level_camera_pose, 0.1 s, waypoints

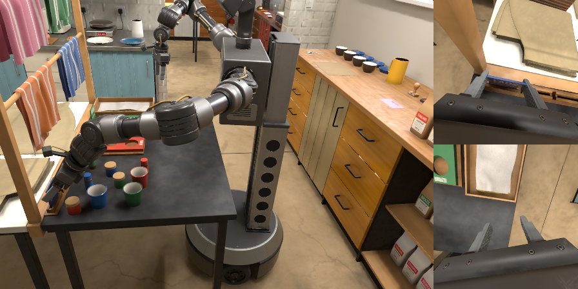R -265 554 1557, -10 99 -1, -49 -4 87, 61. L -480 655 753, -66 74 -8, -12 0 99, 72. Base. Camera 722, 3 52 85, 100 -5 0
R434639639490599499451496587061 L380664438434574492488500599072 B500500500

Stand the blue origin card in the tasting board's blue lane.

R434638639490599499451496587061 L380664438434575492487499599069 B500500501
